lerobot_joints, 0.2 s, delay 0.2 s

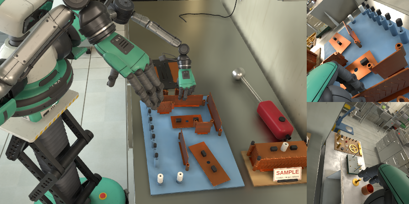R joints 123 34 -73 83 -96 103 -132, 480 -130 578, 0 0 -100, 100 0 0, 96, tips 15 -12 123, 21 106 124, 4 106 125, -13 107 122, -28 104 102. L joints 64 84 -88 84 130 -51 -80, 412 439 72, 0 0 -100, -53 85 0, 0, tips 15 -40 124, 25 -52 126, 6 -54 125, -9 -40 60, -21 -39 54. Torso joints 386. Base. Camera 720 -552 990, -31 67 -68, 90 43 1
{"right_j1.pos": 122.7, "right_j2.pos": 34.4, "right_j3.pos": -73.3, "right_j4.pos": 83.4, "right_j5.pos": -95.9, "right_j6.pos": 103.2, "right_j7.pos": -132.3, "right_grip.pos": 100, "right_thumb_x.pos": 14.9, "right_thumb_y.pos": -12.0, "right_thumb_z.pos": 123.1, "right_index_x.pos": 21.1, "right_index_y.pos": 105.6, "right_index_z.pos": 124.2, "right_middle_x.pos": 3.9, "right_middle_y.pos": 106.3, "right_middle_z.pos": 125.3, "right_ring_x.pos": -12.6, "right_ring_y.pos": 106.7, "right_ring_z.pos": 121.6, "right_little_x.pos": -28.1, "right_little_y.pos": 104.4, "right_little_z.pos": 102.2, "left_j1.pos": 64.2, "left_j2.pos": 83.6, "left_j3.pos": -87.7, "left_j4.pos": 84.0, "left_j5.pos": 130.2, "left_j6.pos": -51.4, "left_j7.pos": -79.7, "left_grip.pos": 0, "left_thumb_x.pos": 14.8, "left_thumb_y.pos": -40.1, "left_thumb_z.pos": 124.3, "left_index_x.pos": 24.9, "left_index_y.pos": -52.0, "left_index_z.pos": 125.5, "left_middle_x.pos": 6.2, "left_middle_y.pos": -54.0, "left_middle_z.pos": 124.7, "left_ring_x.pos": -9.5, "left_ring_y.pos": -40.1, "left_ring_z.pos": 59.5, "left_little_x.pos": -21.0, "left_little_y.pos": -39.3, "left_little_z.pos": 54.0, "t1.pos": 386.0, "forward.pos": 0.0, "left.pos": 0.0, "turn_left.pos": 0.0}

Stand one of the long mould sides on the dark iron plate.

{"right_j1.pos": 122.8, "right_j2.pos": 34.5, "right_j3.pos": -73.3, "right_j4.pos": 83.5, "right_j5.pos": -95.8, "right_j6.pos": 103.2, "right_j7.pos": -132.2, "right_grip.pos": 100, "right_thumb_x.pos": 14.9, "right_thumb_y.pos": -12.0, "right_thumb_z.pos": 123.1, "right_index_x.pos": 21.1, "right_index_y.pos": 105.6, "right_index_z.pos": 124.3, "right_middle_x.pos": 3.9, "right_middle_y.pos": 106.3, "right_middle_z.pos": 125.3, "right_ring_x.pos": -12.6, "right_ring_y.pos": 106.7, "right_ring_z.pos": 121.6, "right_little_x.pos": -28.2, "right_little_y.pos": 104.3, "right_little_z.pos": 102.2, "left_j1.pos": 68.4, "left_j2.pos": 89.7, "left_j3.pos": -82.6, "left_j4.pos": 90.2, "left_j5.pos": 125.9, "left_j6.pos": -57.5, "left_j7.pos": -70.6, "left_grip.pos": 0, "left_thumb_x.pos": 17.0, "left_thumb_y.pos": -58.0, "left_thumb_z.pos": 117.2, "left_index_x.pos": 21.9, "left_index_y.pos": -43.7, "left_index_z.pos": 122.1, "left_middle_x.pos": 5.6, "left_middle_y.pos": -46.8, "left_middle_z.pos": 121.0, "left_ring_x.pos": -10.4, "left_ring_y.pos": -41.7, "left_ring_z.pos": 56.1, "left_little_x.pos": -20.7, "left_little_y.pos": -39.6, "left_little_z.pos": 52.2, "t1.pos": 386.1, "forward.pos": 0.1, "left.pos": -0.1, "turn_left.pos": 0.0}
